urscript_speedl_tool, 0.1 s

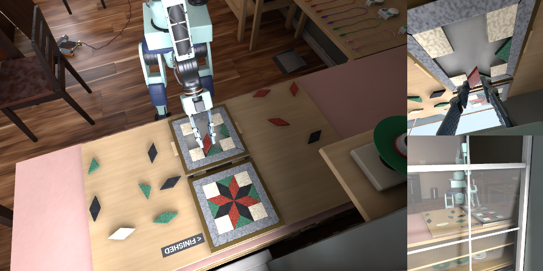R -24 793 453, 19 82 -54, 94 0 33, 33. Base. Camera 870, -4 86 51, 100 4 0

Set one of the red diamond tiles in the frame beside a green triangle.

speedl(in_tool([0.008, -0.004, 0.010, 0.00, 0.00, 0.00]), a=5)
rq_move(209)
set_base([0.000, 0.000, 0.00])
